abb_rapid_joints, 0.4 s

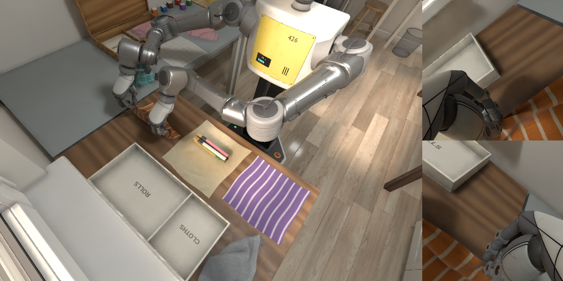R joints 22 64 -20 120 54 -85 42, 571 -405 70, -21 0 -98, 98 0 -21, 0, tips 18 49 132, 26 63 136, 6 62 135, -11 57 132. L joints 85 6 -82 88 57 -87 101, 570 -215 69, -20 0 -98, -98 0 20, 0, tips 19 -49 131, 26 -63 135, 7 -63 134, -11 -60 131. Torso joints 668. Base. Camera 881 251 774, -46 -32 -83, -64 77 6
T_ROB_R: MoveAbsJ [22.1,64.2,-20.3,119.8,53.9,-84.6,41.9], vmax, fine, tool0;
T_ROB_R: g_MoveTo 0.0;
T_ROB_R: Set_thumb [18.4,48.6,132.5];
T_ROB_R: Set_index [26.0,62.7,136.2];
T_ROB_R: Set_middle [6.0,62.1,134.6];
T_ROB_R: Set_ring [-11.3,56.5,131.6];
T_ROB_L: MoveAbsJ [84.5,6.2,-81.5,88.5,56.5,-86.7,101.3], vmax, fine, tool0;
T_ROB_L: g_MoveTo 0.0;
T_ROB_L: Set_thumb [18.6,-49.4,131.1];
T_ROB_L: Set_index [25.6,-63.0,135.1];
T_ROB_L: Set_middle [6.7,-62.7,133.6];
T_ROB_L: Set_ring [-11.2,-59.6,131.2];
Set_torso [667.7];
Set_base [0.0,0.0,0.0];

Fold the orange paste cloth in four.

T_ROB_R: MoveAbsJ [28.5,60.9,-25.2,110.7,57.2,-87.8,38.4], vmax, fine, tool0;
T_ROB_R: Set_thumb [19.4,63.5,126.3];
T_ROB_R: Set_index [23.0,48.2,130.6];
T_ROB_R: Set_middle [5.8,57.7,132.7];
T_ROB_R: Set_ring [-11.3,56.7,131.6];
T_ROB_L: MoveAbsJ [83.7,4.3,-80.6,78.4,62.7,-82.6,92.9], vmax, fine, tool0;
T_ROB_L: Set_thumb [18.7,-60.3,126.7];
T_ROB_L: Set_index [23.3,-52.3,130.9];
T_ROB_L: Set_middle [6.6,-60.0,132.5];
Set_torso [669.5];
Set_base [0.0,0.3,0.0];
